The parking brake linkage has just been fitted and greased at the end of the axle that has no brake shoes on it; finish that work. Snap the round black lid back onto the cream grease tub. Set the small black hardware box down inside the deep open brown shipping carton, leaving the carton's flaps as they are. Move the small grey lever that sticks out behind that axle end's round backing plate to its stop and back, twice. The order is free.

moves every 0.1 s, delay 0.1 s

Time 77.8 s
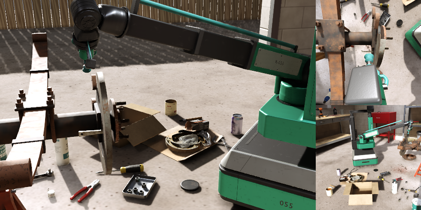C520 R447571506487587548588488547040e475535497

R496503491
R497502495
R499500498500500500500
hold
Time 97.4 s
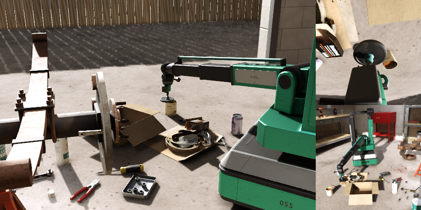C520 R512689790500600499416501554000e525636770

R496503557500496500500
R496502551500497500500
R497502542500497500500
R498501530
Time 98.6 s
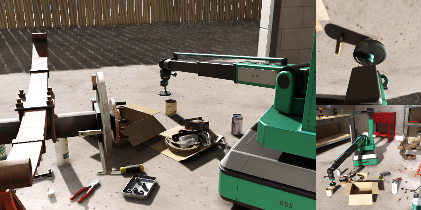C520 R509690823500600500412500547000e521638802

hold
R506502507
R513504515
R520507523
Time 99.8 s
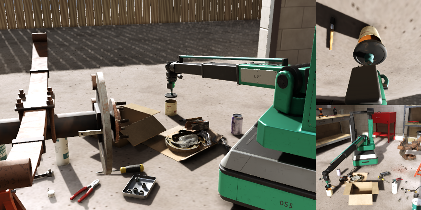C520 R519699836500600500412500547000e530646814

hold
hold
R499510501
R499520501
R500523500
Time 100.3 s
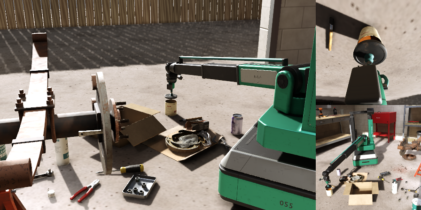C520 R519703836500600500412500547000e530649814

R500518500
R500513500
R500511500
R500512500
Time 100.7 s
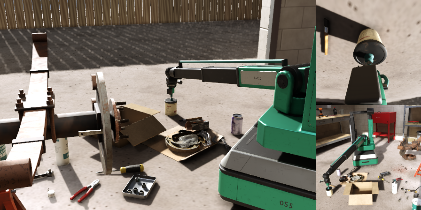C520 R519708836500600500412500547000e530654814

R500514500
R500518500
R500521500
R500521500
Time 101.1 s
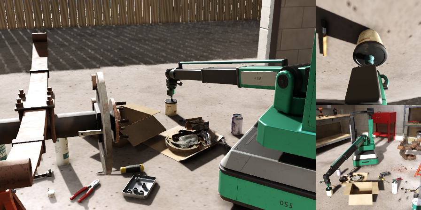C520 R519711836500600500412500547000e530658814

R500522500
R500522500
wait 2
R500513500
R500505500
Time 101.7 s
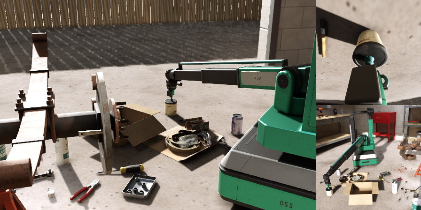C520 R519711836500600500412500547000e530658814

R500501500
R500498500
hold
hold
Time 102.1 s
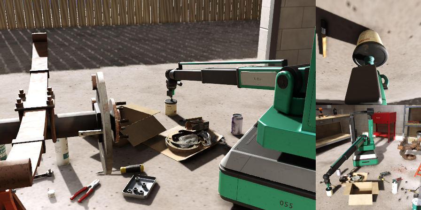C520 R519711836500600500412500547000e530657814

R500498500500501500530
hold
hold
hold
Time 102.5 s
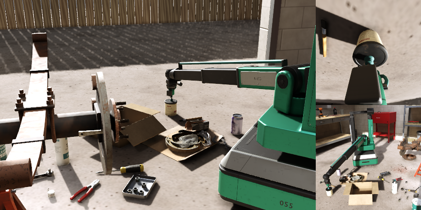C520 R519711836500600500412500548040e530657814

hold
hold
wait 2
R500491500
R501477499
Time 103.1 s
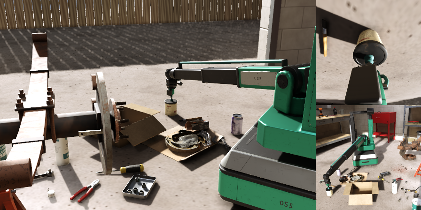C520 R519710836500600500412500548040e530656814

R503462495
R506456487
R513465472
R520479459
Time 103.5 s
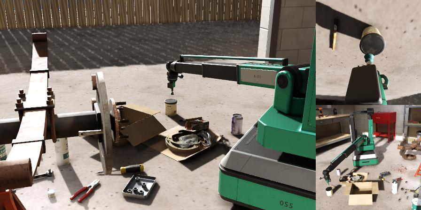C520 R522693830500600500412500548040e532641808

R524492451
R524498450
R524501449
R525501448
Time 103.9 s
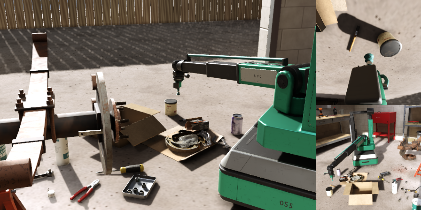C520 R532691810500600500412500548040e543639788

R525500448
R524500450
R525500449
R524500450
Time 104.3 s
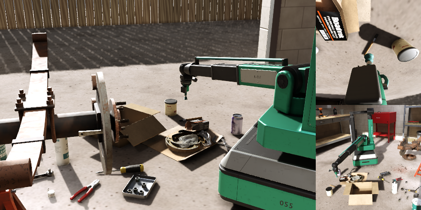C520 R541691791500600500412500548040e550638772

R525500449
R524500451
R521500456
R517500465
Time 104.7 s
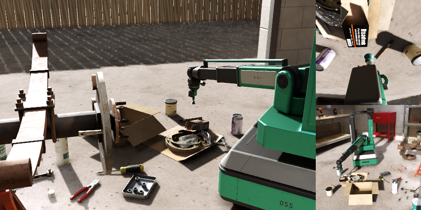C520 R552691768500600500412500548040e563638746

R511500477
R506500487
R503500493
R502500496
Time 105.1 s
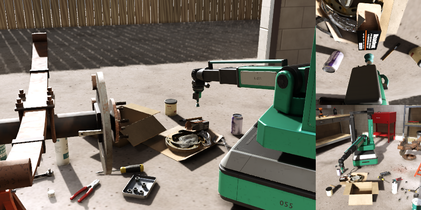C520 R555691761500600500412500548040e566637740

hold
hold
hold
R501510502497500501500
R502521504494500502500
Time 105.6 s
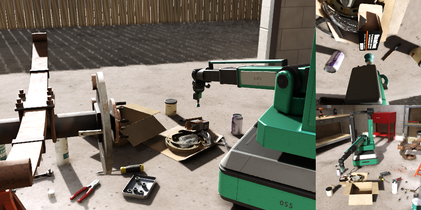C520 R556691761500600499412500548040e567639740

R502533506490499502500
R502539507488500502460
R502541506490500502500
R502535502494500501500
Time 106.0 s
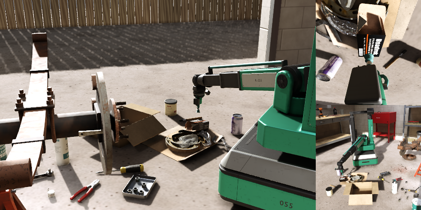C520 R557706763497599485412504547040e568653749

R501526499
R500516498499500500500
R499510498
R499507499
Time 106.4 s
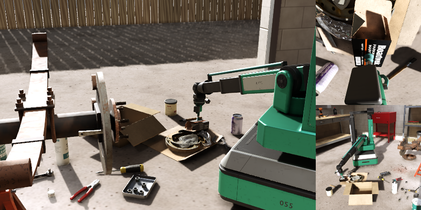C520 R557715763496598481412506547000e568659750

hold
hold
R500489500
R499475500
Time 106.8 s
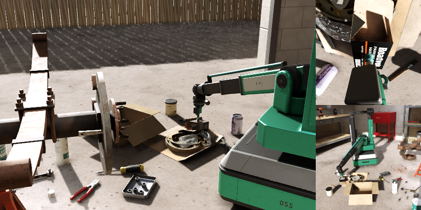C520 R557716763496598481412506547000e568661750

R494459500
R487452500501500500500
R474450500502500500500
R464459499502500500500
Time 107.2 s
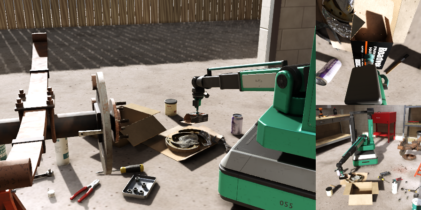C520 R554702763496598482412505547000e566648750

R453467500503500499500
R448476500503500499500
R445485500503500500500
R442492499502500500500
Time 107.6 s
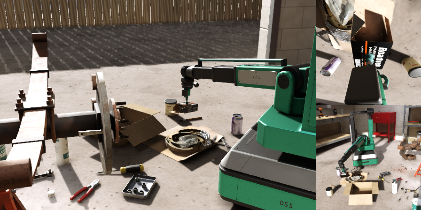C520 R537688763498599486412505547000e550635748

R441497500502500500500
R442500500503500500500
R443501500503500500500
R441501499503500500500
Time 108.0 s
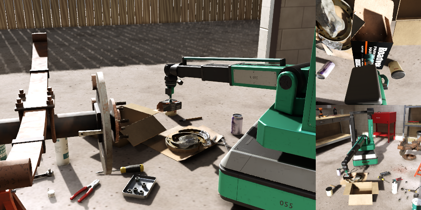C520 R513685762498599490412503547000e528633748

R441501499503501500500
R442501499503501500500
R442501500502500499500
R440500500503500499500
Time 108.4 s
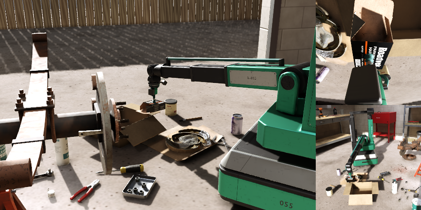C520 R488686762499600494412502548000e505634746

R442500500503500500500
R443500500503500500500
R449501500502500500500
R459501499502500500500
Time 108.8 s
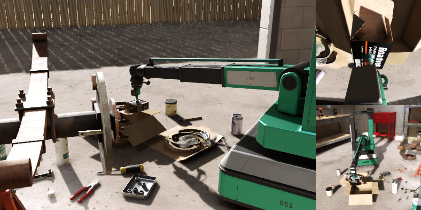C520 R464686762500600498412501548000e481634746

R473500500
R483500500
R491500500
R495500500
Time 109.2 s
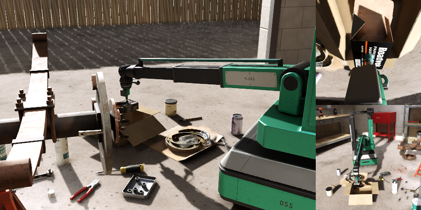C520 R451686762500600500412500548000e469634745

hold
hold
hold
R499508495
